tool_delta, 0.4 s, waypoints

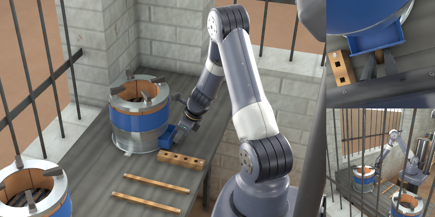R 34 1043 1303, -39 91 14, 36 0 93, 17. Base. Camera 1073, -1 57 82, 100 2 0

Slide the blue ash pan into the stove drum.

R520500509500501500483 B500500500
